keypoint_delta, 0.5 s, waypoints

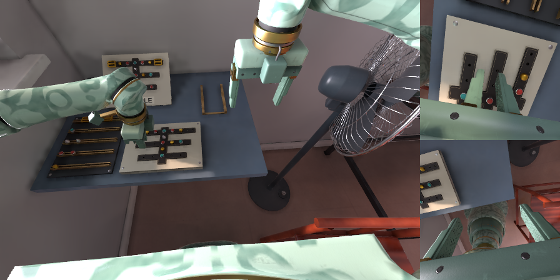R 101 263 282, 0 100 0, 100 0 8, 90. L -215 451 295, -14 99 0, -8 -1 100, 19. Base. Camera 505, 0 83 55, 100 0 0

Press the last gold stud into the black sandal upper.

R500500500 L324503454471493503471494494 B500500500
